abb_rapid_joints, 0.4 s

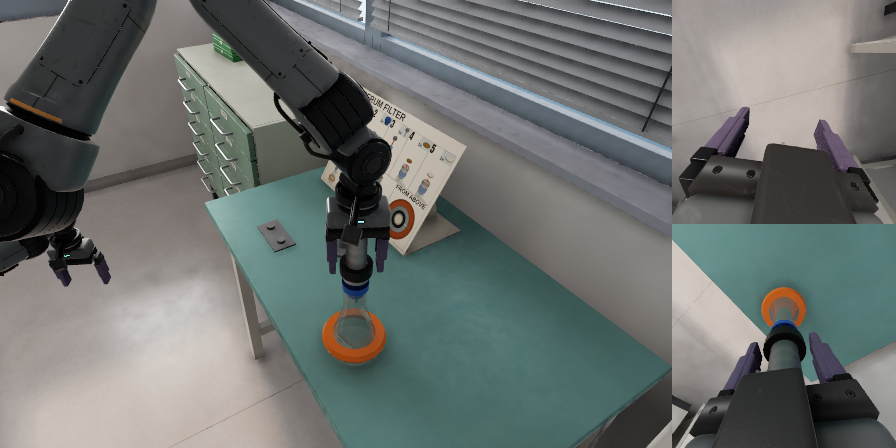R joints 148 27 94 115 36 30 116, 117 -660 971, 0 0 -100, -3 -100 0, 69. L joints 13 -6 -26 78 -2 -92 29, 462 29 639, 0 0 -100, 0 -100 0, 94. Torso joints 345. Base. Camera -415 -592 1478, 78 -5 -62, -7 -100 -1
T_ROB_R: MoveAbsJ [147.7,27.0,93.8,115.4,36.0,30.3,115.5], vmax, fine, tool0;
T_ROB_R: g_MoveTo 69.0;
T_ROB_L: MoveAbsJ [12.6,-6.4,-26.2,77.7,-1.8,-91.8,28.7], vmax, fine, tool0;
T_ROB_L: g_MoveTo 94.0;
Set_torso [345.4];
Set_base [0.0,0.0,0.0];

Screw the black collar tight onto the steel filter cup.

T_ROB_R: MoveAbsJ [140.8,27.2,91.4,114.7,45.4,28.4,68.1], vmax, fine, tool0;
T_ROB_L: MoveAbsJ [12.6,-6.4,-26.2,77.6,-1.8,-91.7,28.7], vmax, fine, tool0;
Set_base [0.0,0.2,0.0];
